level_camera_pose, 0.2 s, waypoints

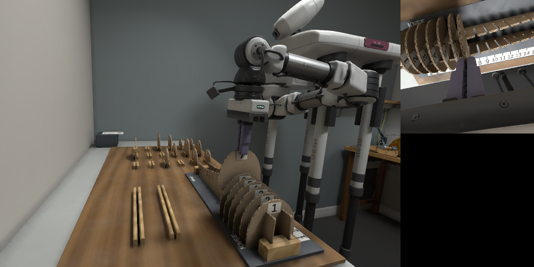R 109 111 485, -2 100 1, -32 -1 95, 3. Base. Camera 286, 1 16 99, 100 -5 0
R527528371498600501468499595003 B500500500

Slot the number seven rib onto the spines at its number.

R527535371498600501469499595000 B499500500
